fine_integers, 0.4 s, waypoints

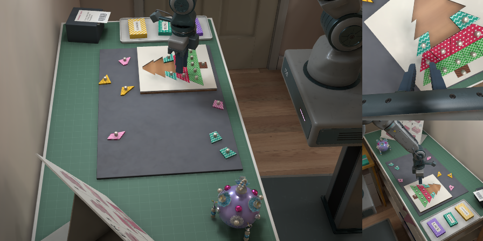R 494 -70 67, 0 -1 -100, -42 -91 1, 25. Camera 600 1119 924, -7 -74 -67, -100 7 3
49356,-6980,6704,30572,-6763,-11,2467

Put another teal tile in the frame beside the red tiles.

44998,7510,6704,30590,-6776,-54,2467
